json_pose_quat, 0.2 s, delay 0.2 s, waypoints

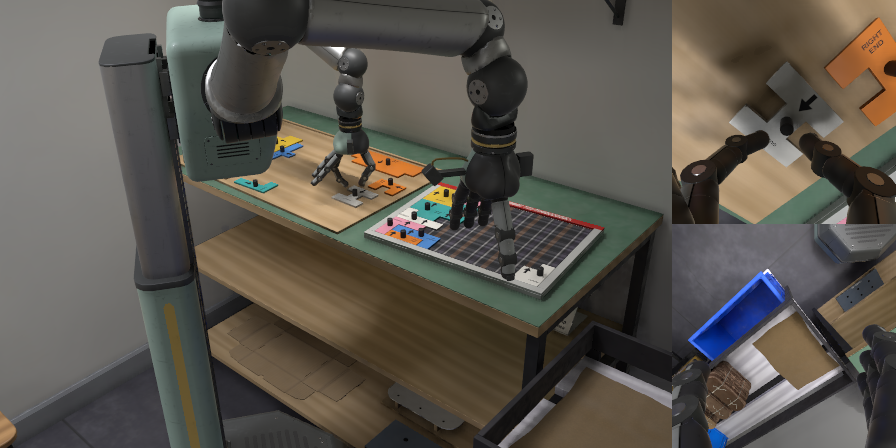R 382 -500 339, 0 0 -100, 0 100 0, 126, tips 0 -75 145, 23 74 147, 0 74 147, -23 74 147. L 362 344 57, 1 0 -100, 96 -27 1, 25, tips 0 22 144, 23 -102 129, 0 -20 146, -23 -101 131. Base. Camera 13 -1349 873, 15 86 -48, 98 -20 -5
{"right": {"position": [0.382, -0.500, 0.339], "rotation": [0.001, 0.000, -1.000, -0.001], "gripper": 0.126, "thumb": [0.000, -0.075, 0.145], "index": [0.023, 0.074, 0.147], "middle": [0.000, 0.074, 0.147], "ring": [-0.023, 0.074, 0.147]}, "left": {"position": [0.362, 0.344, 0.057], "rotation": [0.003, 0.797, 0.604, 0.003], "gripper": 0.025, "thumb": [0.000, 0.022, 0.144], "index": [0.023, -0.102, 0.129], "middle": [0.000, -0.020, 0.146], "ring": [-0.023, -0.101, 0.131]}, "base": [0.000, 0.000, 0.000]}

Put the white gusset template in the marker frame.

{"right": {"position": [0.382, -0.499, 0.339], "rotation": [0.000, 0.000, -1.000, -0.001]}, "left": {"position": [0.365, 0.344, 0.037], "rotation": [0.004, 0.793, 0.610, 0.002], "index": [0.023, -0.103, 0.129], "middle": [0.000, -0.021, 0.146], "ring": [-0.023, -0.104, 0.128]}}
